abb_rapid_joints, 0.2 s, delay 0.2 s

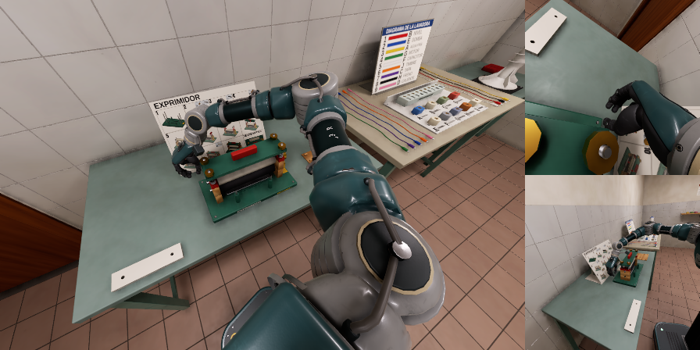R joints 93 47 -109 87 108 -45 -29, 586 -147 98, -6 -8 -100, 50 86 -10, 18, tips 15 30 125, 24 63 126, 6 62 126, -10 40 66, -22 39 59. Torso joints 689. Base. Head -43 52. Camera 109 -56 604, 45 -42 -79, -68 -73 0
MoveAbsJ [92.8,47.5,-108.9,87.2,108.5,-44.8,-29.0], vmax, fine, tool0;
g_MoveTo 17.7;
Set_thumb [15.2,29.9,124.9];
Set_index [23.8,62.7,125.6];
Set_middle [6.3,62.5,125.6];
Set_ring [-9.9,39.8,65.8];
Set_little [-21.6,38.8,59.5];
Set_torso [689.3];
Set_base [0.0,0.0,0.0];
Set_head [-43.0,51.6];

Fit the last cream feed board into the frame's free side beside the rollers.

MoveAbsJ [87.2,38.7,-102.6,84.5,116.7,-54.1,-55.4], vmax, fine, tool0;
g_MoveTo 13.9;
Set_thumb [15.2,32.0,124.9];
Set_index [23.7,61.3,125.6];
Set_middle [6.3,60.8,125.7];
Set_ring [-9.9,39.8,65.7];
Set_little [-21.3,38.8,59.5];
Set_base [0.1,0.1,0.0];
